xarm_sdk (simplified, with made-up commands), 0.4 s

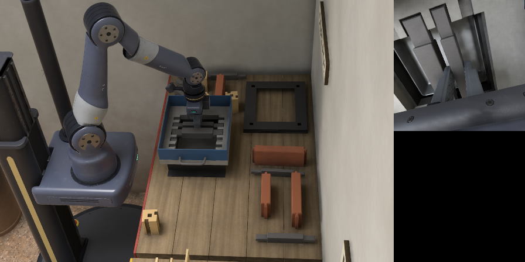R 383 165 99, 0 0 -100, -1 100 0, 18. Base. Camera 642 -1259 1465, -13 71 -69, 99 11 -8
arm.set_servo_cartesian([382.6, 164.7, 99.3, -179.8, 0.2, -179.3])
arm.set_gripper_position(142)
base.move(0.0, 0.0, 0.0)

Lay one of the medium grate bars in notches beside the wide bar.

arm.set_servo_cartesian([382.5, 165.9, 99.8, -179.8, 0.2, -179.3])
arm.set_gripper_position(258)
base.move(0.0, 0.1, 0.0)
